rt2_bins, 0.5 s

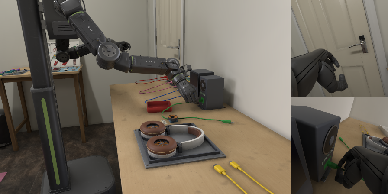R 549 -519 29, 44 -8 -89, -17 -99 0, 0, tips 11 32 90, 16 44 91, 6 37 59, -8 35 52, -18 34 47. L 474 266 208, 63 -24 -74, -76 -42 -50, 12, tips 14 -22 91, 14 -56 92, 6 -36 62, -8 -34 55, -18 -32 50. Base. Camera 17 -1315 343, 33 90 -29, 94 -35 -4

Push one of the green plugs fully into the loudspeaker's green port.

0 120 128 128 128 128 128 239 128 119 130 127 140 130 127 128 130 128 128 130 128 128 129 129 128 128 128 128 128 218 128 128 128 128 128 128 128 128 128 128 128 128 128 128 128 128 128 128
